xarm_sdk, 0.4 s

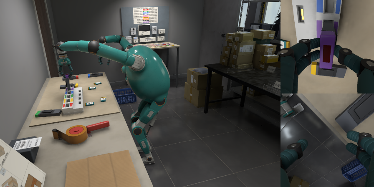R 360 -294 144, 2 0 -100, 87 -50 1, 65, tips 0 -42 145, 12 40 147, -12 41 146. L 623 174 170, -2 1 -100, 98 19 -2, 15, tips 0 16 144, 12 -16 146, -12 -16 146. Base. Camera 163 1762 637, -7 -92 -38, -100 9 -3
right.set_servo_cartesian([360.3, -294.1, 143.6, 179.3, -0.5, 60.0])
right.set_gripper_position(441)
right.move_thumb(0.0, -42.0, 145.3)
right.move_index(11.5, 40.4, 146.7)
right.move_middle(-11.5, 40.6, 146.4)
left.set_servo_cartesian([622.6, 173.8, 170.0, -179.1, -0.7, 101.2])
left.set_gripper_position(98)
left.move_thumb(0.0, 15.6, 144.2)
left.move_index(11.5, -15.9, 145.9)
left.move_middle(-11.5, -16.2, 145.9)
base.move(0.0, 0.0, 0.0)

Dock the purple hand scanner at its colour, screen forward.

right.set_servo_cartesian([397.7, -278.5, 142.8, 179.5, -0.7, 46.6])
right.set_gripper_position(445)
right.move_thumb(0.0, -41.7, 145.3)
right.move_index(11.5, 40.8, 146.7)
right.move_middle(-11.5, 40.9, 146.4)
left.set_servo_cartesian([622.8, 173.7, 177.4, -179.1, -0.7, 101.2])
left.set_gripper_position(115)
left.move_thumb(0.0, 17.7, 144.5)
left.move_index(11.5, -18.2, 146.2)
left.move_middle(-11.5, -18.4, 146.1)
base.move(0.0, 0.1, 0.0)
